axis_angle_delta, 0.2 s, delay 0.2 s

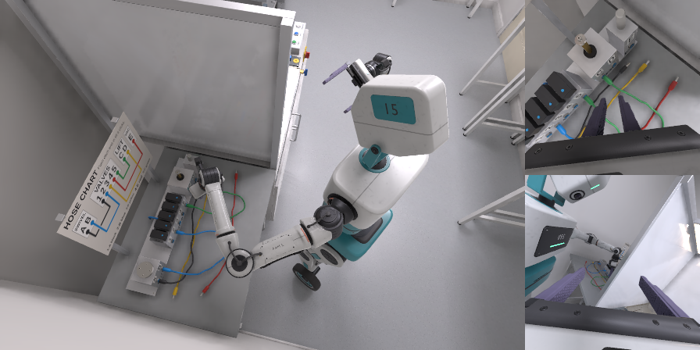R 341 -171 353, 11 99 -7, 92 -8 39, 128. L 514 417 96, 29 5 -95, -13 -99 -9, 28. Base. Camera 8 609 1243, 30 -33 -89, -72 -69 1

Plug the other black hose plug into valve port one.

right position: 0.0 0.0 0.0
left position: 1.6 -2.2 -0.2; rotation: 0.15 0.05 -0.99 16.3
base: 0.0 0.0 0.0
